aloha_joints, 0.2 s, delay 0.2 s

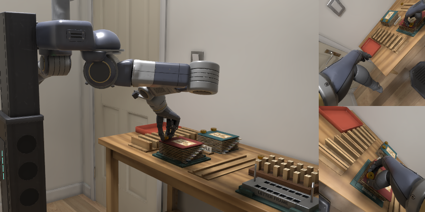R joints 38 86 -108 120 40 -68 83, 423 -75 74, -1 1 -100, 98 22 0, 18, tips 14 30 124, 24 63 126, 7 63 124, -10 42 56, -22 41 51. L joints 87 79 -45 131 98 -103 27, 306 275 259, -12 0 -99, -96 24 12, 96, tips 15 12 123, 21 -106 124, 4 -106 125, -13 -107 122, -28 -104 102. Torso joints 568. Base. Camera -396 -1170 443, 57 80 -18, 81 -58 2
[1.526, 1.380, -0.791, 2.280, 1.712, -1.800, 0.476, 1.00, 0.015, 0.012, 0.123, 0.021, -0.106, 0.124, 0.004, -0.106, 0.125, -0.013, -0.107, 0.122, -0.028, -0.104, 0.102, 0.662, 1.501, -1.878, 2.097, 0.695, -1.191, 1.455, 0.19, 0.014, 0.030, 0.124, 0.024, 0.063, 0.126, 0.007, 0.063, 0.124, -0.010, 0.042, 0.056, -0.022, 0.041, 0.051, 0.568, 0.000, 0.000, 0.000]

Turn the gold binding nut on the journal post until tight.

[1.526, 1.381, -0.789, 2.280, 1.715, -1.801, 0.477, 1.00, 0.015, 0.012, 0.123, 0.021, -0.106, 0.124, 0.004, -0.106, 0.125, -0.013, -0.107, 0.122, -0.028, -0.104, 0.102, 0.425, 1.400, -1.785, 2.011, 0.723, -1.697, 1.941, 0.04, 0.018, 0.045, 0.120, 0.022, 0.054, 0.123, 0.006, 0.058, 0.122, -0.011, 0.043, 0.056, -0.021, 0.041, 0.052, 0.567, 0.000, 0.000, 0.000]
